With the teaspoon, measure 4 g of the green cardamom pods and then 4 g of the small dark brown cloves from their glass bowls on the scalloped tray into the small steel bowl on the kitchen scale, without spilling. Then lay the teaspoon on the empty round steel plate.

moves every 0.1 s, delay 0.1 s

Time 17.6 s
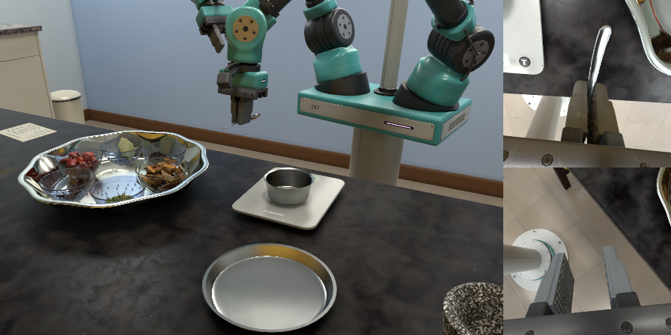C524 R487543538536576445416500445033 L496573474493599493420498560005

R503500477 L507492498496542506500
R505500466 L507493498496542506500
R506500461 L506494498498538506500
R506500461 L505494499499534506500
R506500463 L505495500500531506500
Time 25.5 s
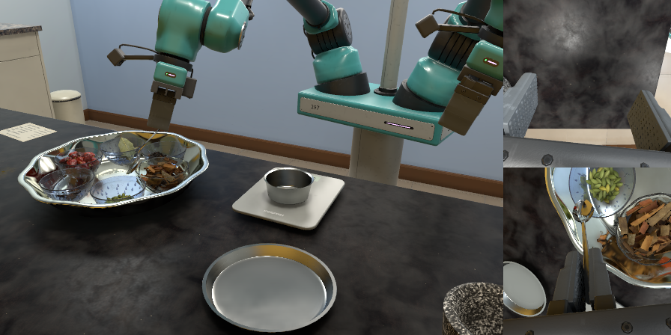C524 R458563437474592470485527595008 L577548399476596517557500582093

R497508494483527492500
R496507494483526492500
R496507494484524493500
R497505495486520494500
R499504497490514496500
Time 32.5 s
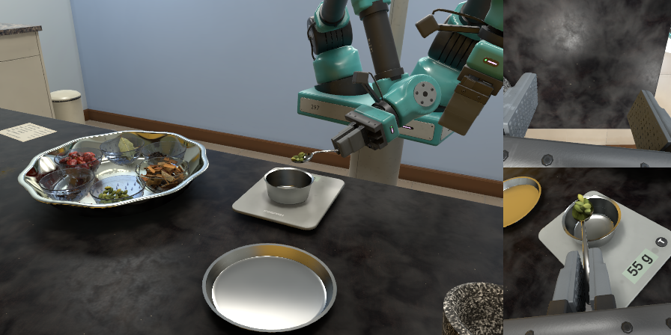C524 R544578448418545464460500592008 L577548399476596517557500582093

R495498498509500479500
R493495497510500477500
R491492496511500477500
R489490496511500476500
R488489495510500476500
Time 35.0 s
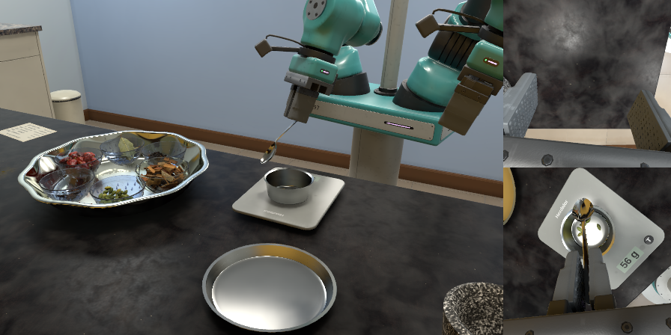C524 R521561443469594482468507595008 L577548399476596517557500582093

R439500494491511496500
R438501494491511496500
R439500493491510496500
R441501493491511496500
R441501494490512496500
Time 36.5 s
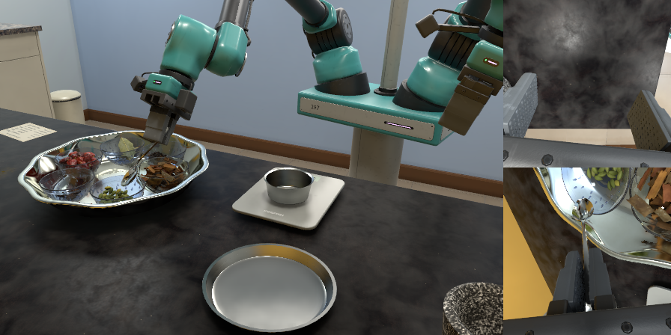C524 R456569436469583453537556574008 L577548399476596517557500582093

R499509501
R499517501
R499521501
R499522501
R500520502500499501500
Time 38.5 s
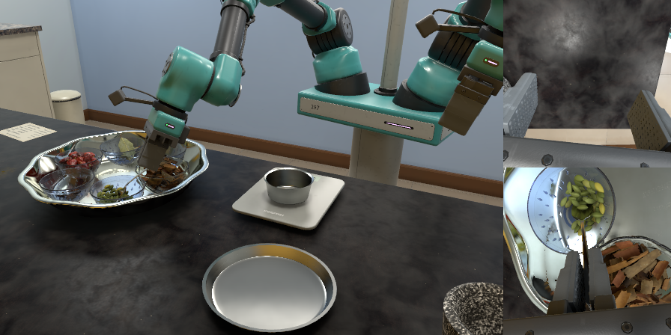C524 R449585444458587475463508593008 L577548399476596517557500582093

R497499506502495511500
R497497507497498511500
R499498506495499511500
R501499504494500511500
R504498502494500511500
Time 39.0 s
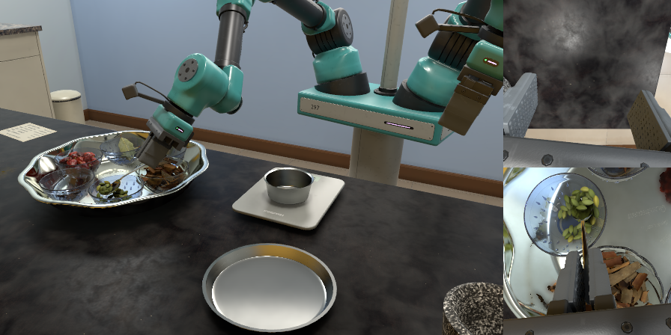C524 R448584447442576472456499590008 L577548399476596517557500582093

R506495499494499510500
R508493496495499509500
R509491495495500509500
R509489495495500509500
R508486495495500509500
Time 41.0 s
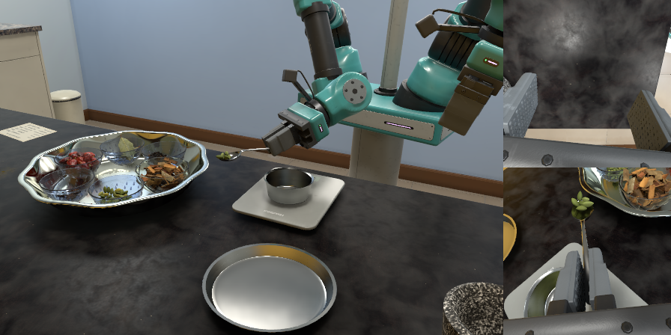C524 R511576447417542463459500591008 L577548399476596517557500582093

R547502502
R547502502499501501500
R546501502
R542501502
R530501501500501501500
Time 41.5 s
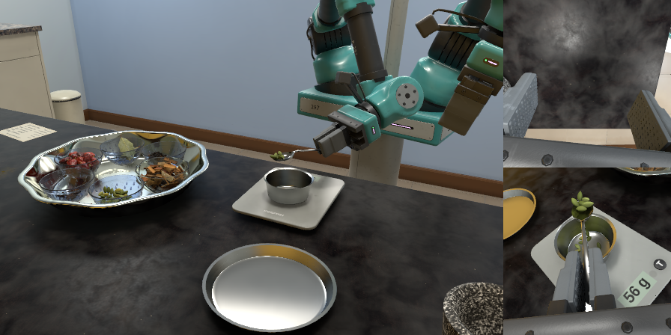C524 R537577448416540463460500592008 L577548399476596517557500582093

R519501500
R508500500500500500500
hold
R500500500
hold
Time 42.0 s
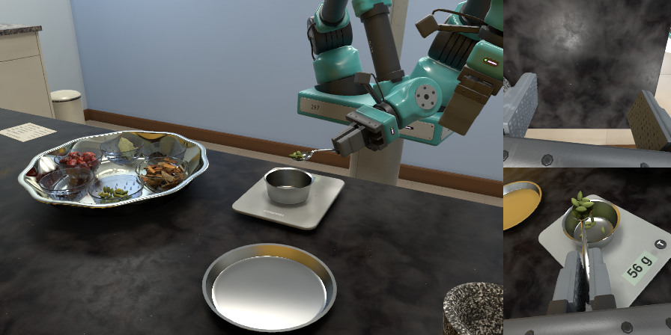C524 R544577448416540464461500592008 L577548399476596517557500582093

hold
R500500500501500498500
R500500500502500495500
R499500499504500489500
R497501499507500484500
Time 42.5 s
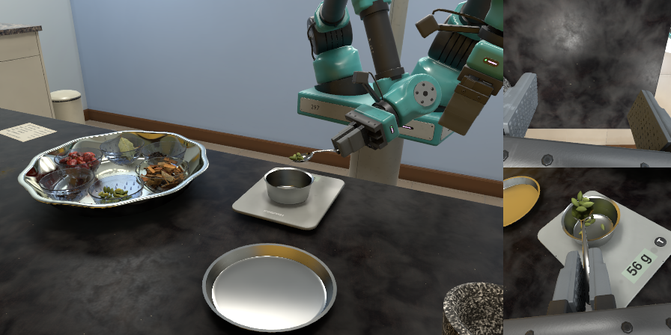C524 R544577448418545465461500592008 L577548399476596517557500582093

R494498498509500480500
R493495497510500477500
R491491496511500476500
R489490495511500476500
R488489495510500476500
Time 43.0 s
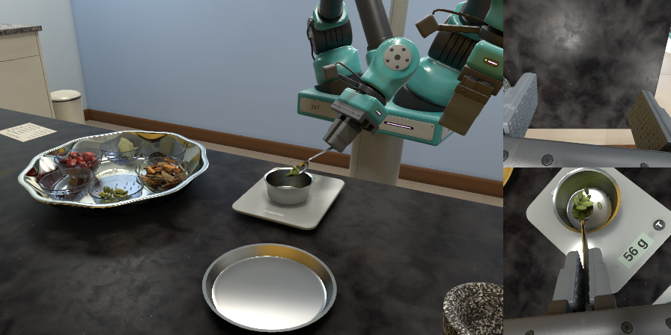C524 R540576447440576475461499592008 L577548399476596517557500582093

R487489494510500477500
R486490494510500478500
R484490494510500478500
R484490494511500478500
R484492494511500478500
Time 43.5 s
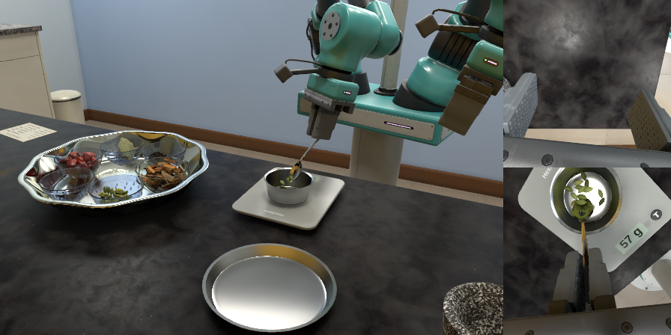C524 R532569443482598493461500592008 L577548399476596517557500582093

R485494494509500478500
R485497494508500480500
R489498495506499486500
R494499497504500492500
R499498500501500499500 L500500500
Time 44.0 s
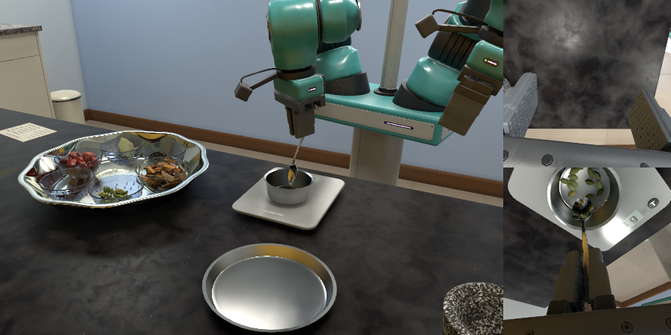C524 R525567440515599506460500592008 L577548399476596517557500582093

R504497502498500506500
R512492505493500515500
R517488508490500523500
R516487509488501526500
R510491507488502525500
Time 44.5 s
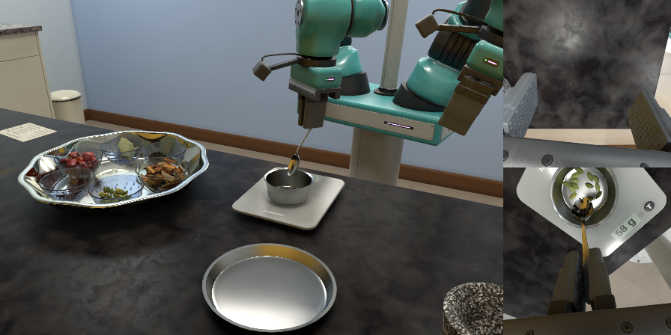C524 R530563442492600497461499592008 L577548399476596517557500582093

R491495503488505518500
R469498498489509509500
R449500495489512502500
R442500492490513498500
R436501492490514496500
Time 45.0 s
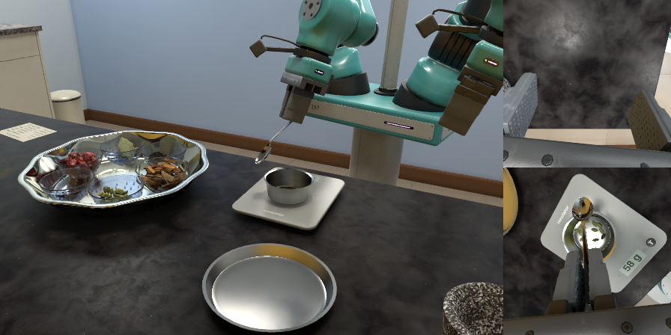C524 R516561442469593481475511596008 L577548399476596517557500582093

R437501492490514497500
R437500492490513497500
R437500491490514497500
R439501491489515496500
R443503492488515496500
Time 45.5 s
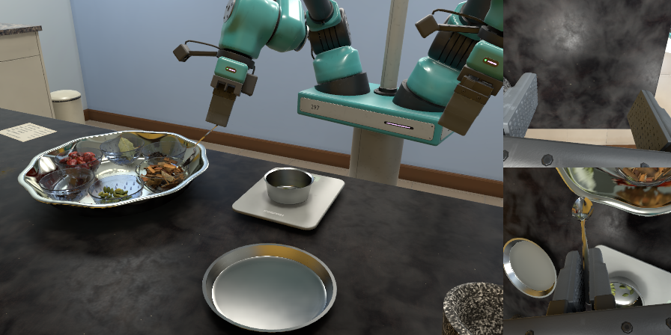C524 R482561437469591472502530595008 L577548399476596517557500582093

R449507493486519495500
R460511493484523494500
R469514494482524494500
R476513495482523494500
R485511496487518495500
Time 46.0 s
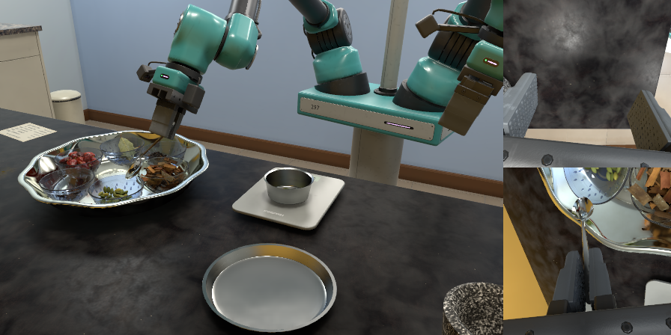C524 R458566434465584459540553575008 L577548399476596517557500582093

R492507498492511497500
R497503499
hold
R500500500500500500500
hold
R500500500
R500503500500501500500
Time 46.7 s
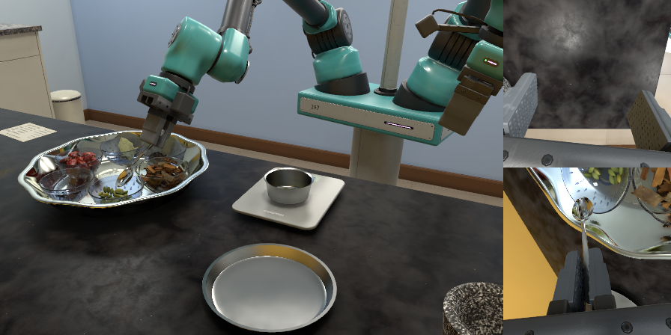C524 R455569433462582456553558562008 L577548399476596517557500582093

R500507501
R501514502500503499500
R501520503500504499500
R502522502
R501519501499501501500
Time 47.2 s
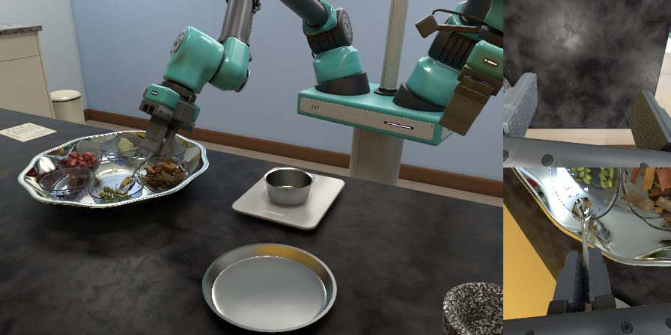C524 R455575434461582458556557560008 L577548399476596517557500582093

R500515502500499502500
R498513504502496502500
R498510504507491503500
R498506504512486505500
R498505505514485505500
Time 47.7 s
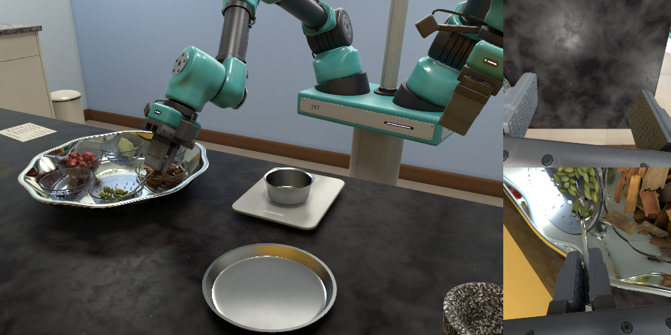C524 R455582435461582458552557563008 L577548399476596517557500582093

R497505507513486506500
R496505509509491505500
R495505510505495504500
R494504510507493503500
R494503508511489502500
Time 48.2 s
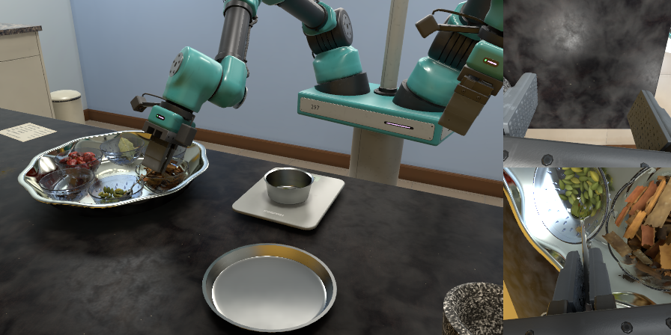C524 R453584439459585465528547584008 L577548399476596517557500582093

R496502506515485503500
R498503505519482506500
R499502505520481507500
R500502506519481507500
R499501506517483508500
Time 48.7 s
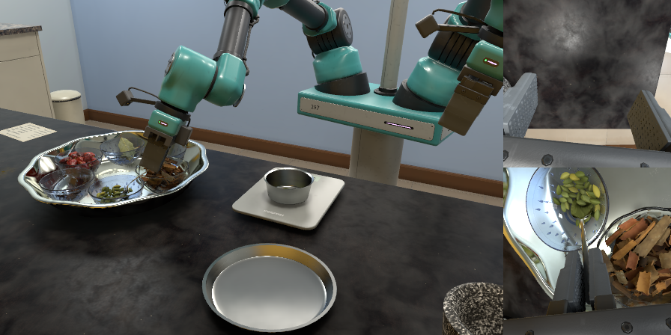C524 R451585442460588477501526597008 L577548399476596517557500582093

R498501506514486509500
R498499507508491510500
R498499508502496512500
R499498507499499512500
R500499505497499512500
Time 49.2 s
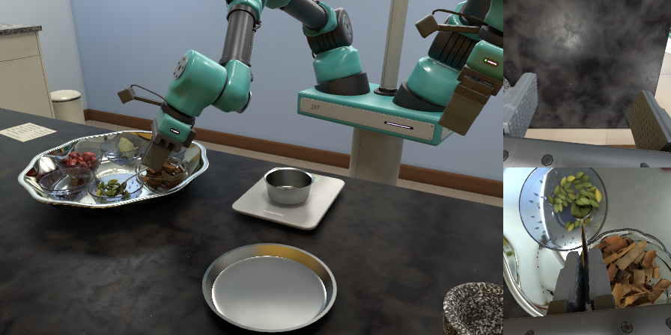C524 R450585446447584487475500597008 L577548399476596517557500582093

R502498503496500513500
R504497501496500513500
R506495496496500512500
R506494493497500511500
R507492491497500510500
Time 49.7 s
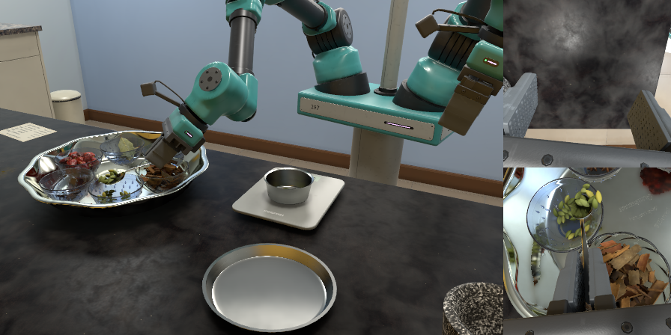C524 R452584447429568482475500597008 L577548399476596517557500582093

R506489490497500510500
R506488491497500511500
R507488493497500512500
R513489495497500511500
R521492497497500509500
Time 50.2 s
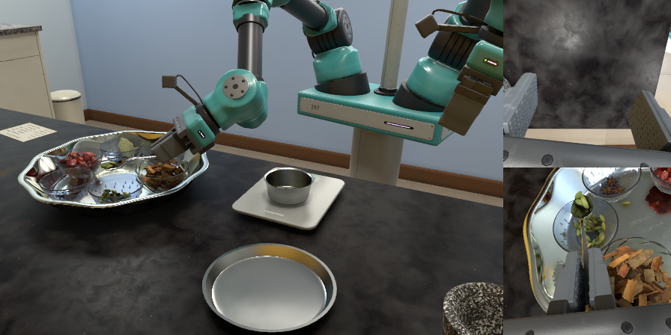C524 R455578442417551479475500597008 L577548399476596517557500582093

R532496499
R541500500500500502500
R546501501500501501500
R547502501500501501500
R547501501
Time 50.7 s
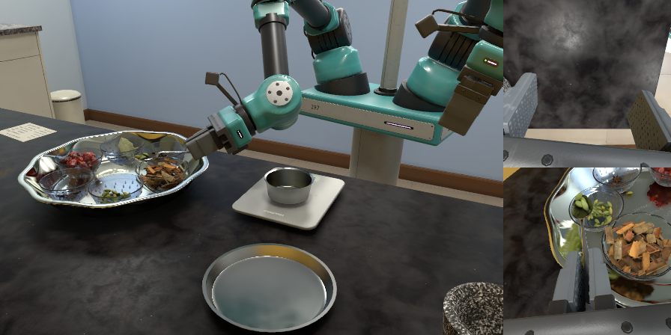C524 R471576441413543477475500597008 L577548399476596517557500582093

R547501501
R546501501500501500500
R546501501
R547501502500501501500
R547501502
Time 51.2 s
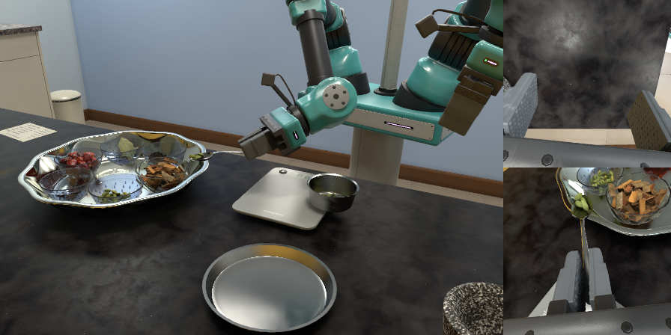C524 R499576442412542478476500597008 L577548399476596517557500582093

R547501501
R547501501500501500500
R547501501
R547501501500501501500
R545501501
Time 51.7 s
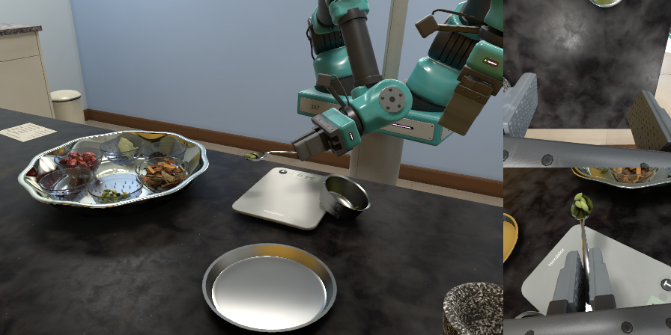C524 R522577443411542479477500597008 L577548399476596517557500582093

R543501501
R533501501
R520500501
R509500500
R503500500
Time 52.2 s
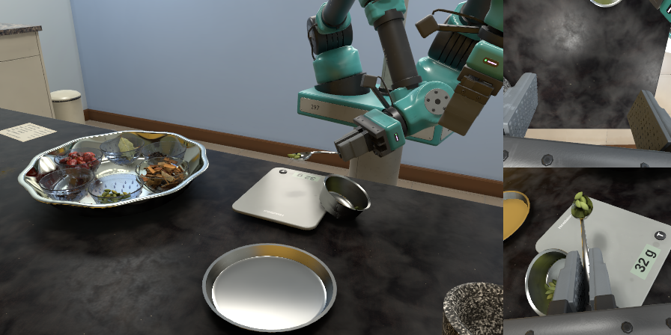C524 R544577444411541480478499597008 L577548399476596517557500582093

hold
hold
hold
hold
R499499500
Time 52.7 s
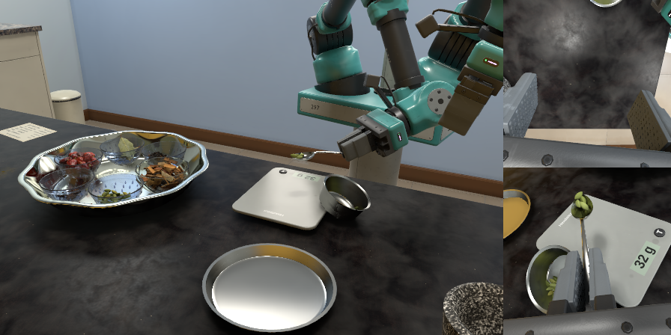C524 R545577444411541480478499597008 L577548399476596517557500582093

R497498501499500501500
R494497502
R491496504500499502500 L499501500
R488494506500498503500 L497503501501500500500
R484492507499498503500 L493506502502500500487
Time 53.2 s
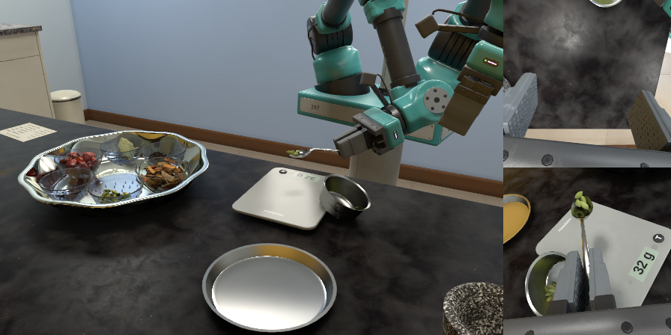C524 R543576445410539479477500597008 L577548399476596517557500582093

R481492508499498503500 L484513505504499500500
R478491509499498503500 L475521508506499500479
R476492509499498503500 L469527510507499500500
R474492510500498502500 L467528510508499500484
R472493511500497501500 L466529511509499500500
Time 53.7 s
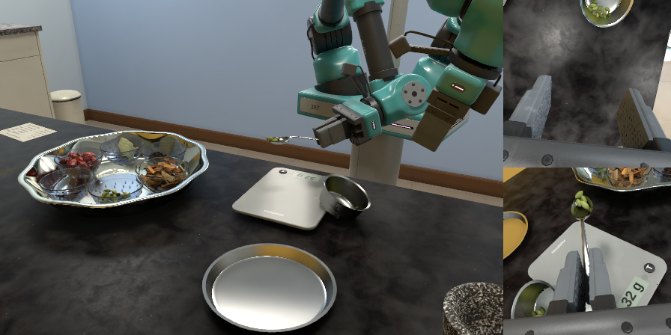C524 R532572449409534475473500596008 L567556402476594524556493582068

R470494511500497501500 L466529511508500500483
R468495511500497501500 L467529511508500500500
R467495511500497500500 L470529511508499500492
R467495512500497500500 L476528511505499500500
R467495512500497500500 L482528512503500500500
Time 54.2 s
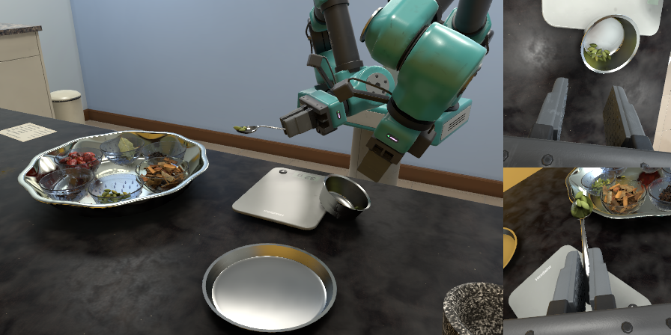C524 R516568455410533470468500595008 L549572408476589539555480581039

R469496511500497500500 L488525511
R472496510500497500500 L492522510
R477496509500497500500 L496515507
R482497506 L498509504500499500497
R489498504500499500500 L500503502
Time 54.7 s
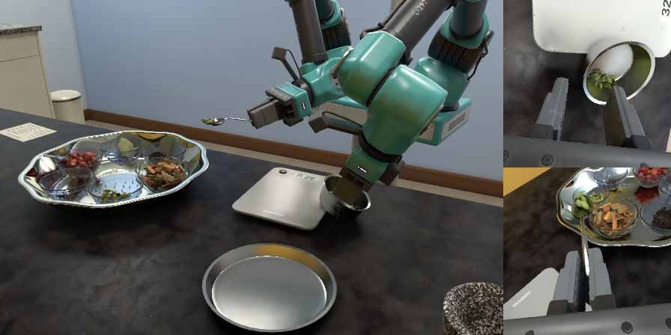C524 R500566461412533465462500593008 L543585414476588541555478580039

R494499502 L500501501500500500500
hold
R499500500
hold
hold
hold
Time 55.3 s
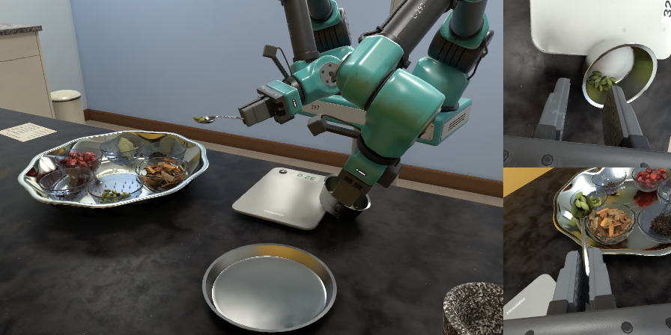C524 R497566462413533464462500592008 L543586414476588541555478581036

hold
L499502501
L498505502500500500496
L497510505
L496514507500500500494
L495516508
L495516508500500500495
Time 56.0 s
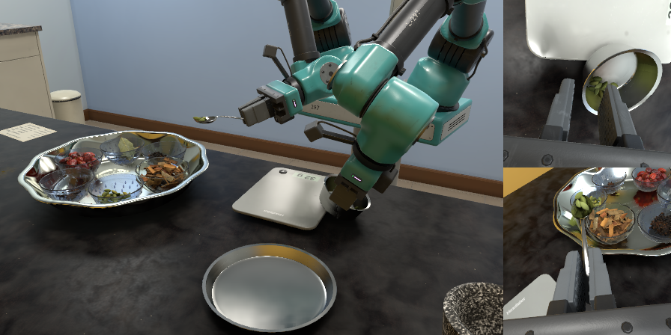C524 R497566462413533464462500592008 L541590416476588541555477581027

L496514507
L497511505
L498507503
L499503502
hold
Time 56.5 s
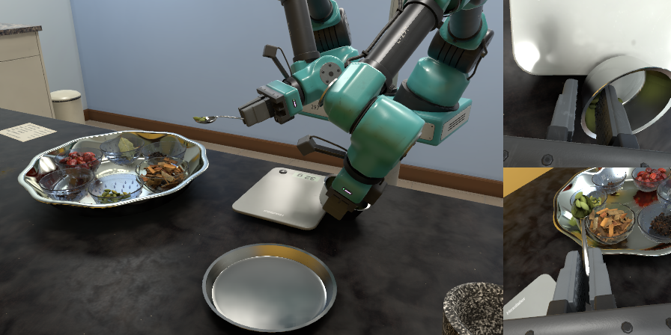C524 R497566462413533464462500592008 L539596419476588541555477581022

L500500500
L500500499500500500478
hold
L500500500
hold
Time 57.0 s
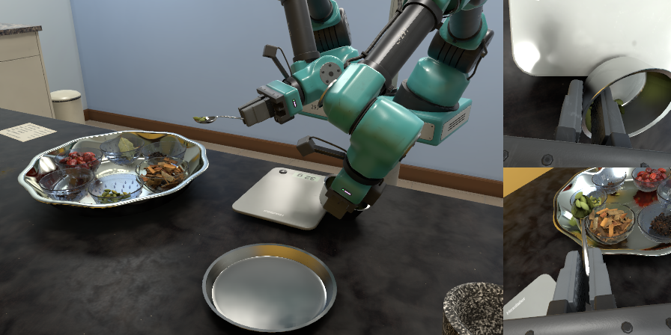C524 R497566462413533464462500592008 L539597420476588541555477581010

hold
hold
L500501500500500500500
hold
hold
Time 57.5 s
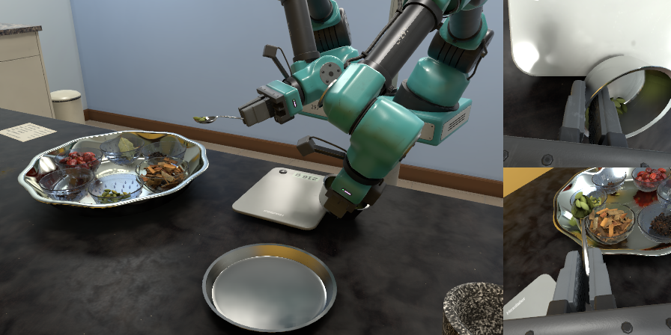C524 R497566462413533464462500592008 L539596420476588542555477580009

L500499500499500499500
L500497500498500497500
L500493500496500494500
L501490499495500491500
L499488500494500489500
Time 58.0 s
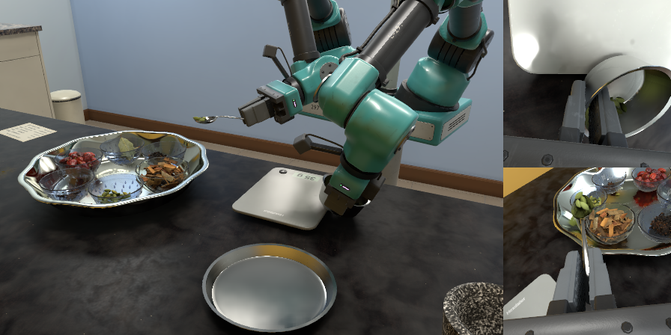C524 R497566462413533464462500592008 L539594420482591538553477581009

L496488501494500488500
L490489504494500488500
L486492505494500488500
L482494507494500488500
L479495508494500490500
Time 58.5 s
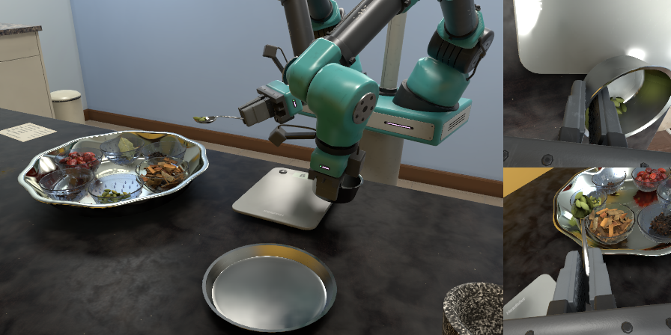C524 R497566462413533464462500592008 L535589421502596527548475584009

L475496509496500493500
L473500510498500496500
L471502511499500498500
L472503511
L477506509
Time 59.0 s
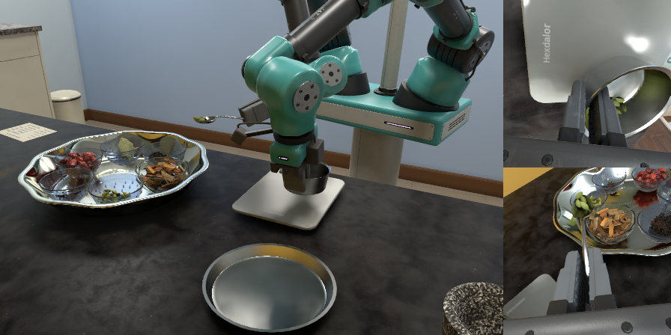C524 R497566462413533464462500592008 L522588426512597522545475586009

L485508505
L492507503
L497504501
L499502500
L500501500
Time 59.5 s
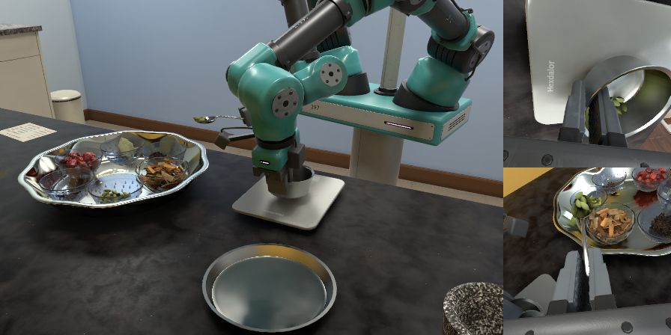C524 R497566462413533464462500592008 L515591428512597522545475586009

hold
hold
L500502500501500500500
L501505501502500500500
L501507501503500500500
L500507500503500500500
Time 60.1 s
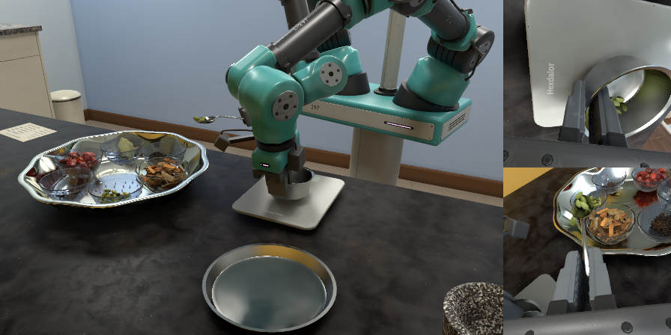C524 R497566462413533464462500592008 L515593429511597523545474585009

L500505500
L500503500
hold
hold
L500500500500500500521
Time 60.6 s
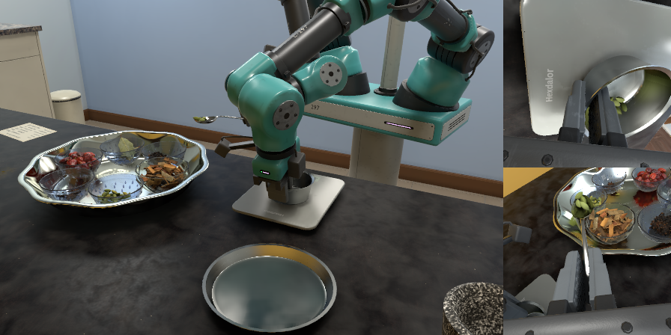C524 R497566462413533464462500592008 L515595429512596526545472585009

hold
hold
hold
hold
hold
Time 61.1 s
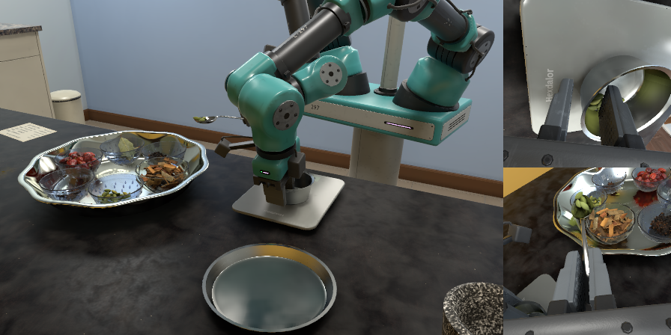C524 R497566462413533464462500592008 L515595429512596526545472585030

hold
L500497499
L500492498
L499483496500500501500
L500476493500500501506
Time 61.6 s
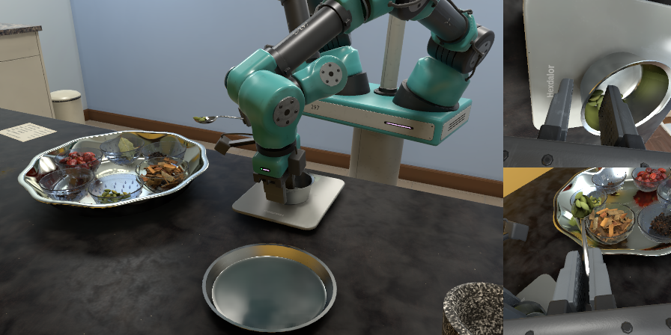C524 R497566462413533464462500592008 L515593428512596526545472585030

L509472489499501502500
L520473487499501504511
L531472484499501506500
L539474482499501506510
R502501500 L542475481498501507500
